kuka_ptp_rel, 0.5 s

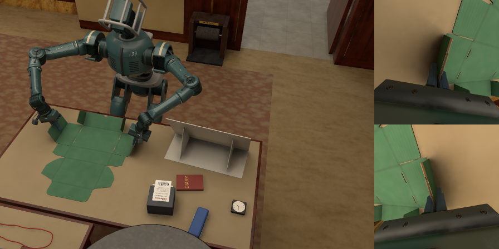R joints 97 51 -111 83 115 -67 22, 514 -260 32, -2 33 -95, 4 -94 -33, 3. L joints 98 47 -113 93 -70 59 -140, 496 187 31, 2 -34 -94, 4 -94 34, 3. Torso joints 313. Base. Camera 1647 741 1470, -68 -16 -72, -25 97 2

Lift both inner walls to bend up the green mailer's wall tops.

R: PTP_REL {A1 8.59, A2 -4.25, A3 -2.68, A4 4.03, A5 -2.93, A6 -4.51, A7 10.04}
R: GRIP(0.0)
L: PTP_REL {A1 8.46, A2 -6.64, A3 -2.09, A4 0.48, A5 0.28, A6 6.59, A7 8.27}
L: GRIP(0.0)
